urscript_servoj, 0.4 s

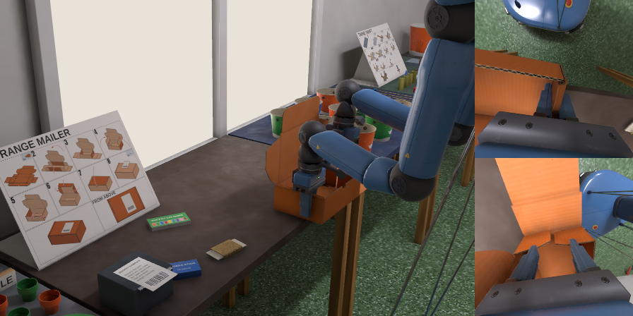R joints -8 4 104 8 -107 -79, 448 -131 844, -1 14 -99, -100 1 1, 61. L joints -19 1 98 -1 -99 17, 425 102 789, 0 1 -100, 2 100 1, 13. Torso joints 696. Base. Camera -217 1376 1513, 53 -76 -37, -82 -57 1
servoj([-0.1415, 0.0672, 1.8186, 0.1468, -1.8722, -1.3730]) # right
rq_move(88) # right
servoj([-0.3258, 0.0224, 1.7067, -0.0136, -1.7309, 0.3052]) # left
rq_move(221) # left
set_torso([0.696])
set_base([0.000, 0.000, 0.0000])

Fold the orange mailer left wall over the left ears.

servoj([-0.1400, 0.0685, 1.7948, 0.1495, -1.8566, -1.3764]) # right
rq_move(87) # right
servoj([-0.3165, 0.0247, 1.7032, 0.0026, -1.7271, 0.2979]) # left
rq_move(255) # left
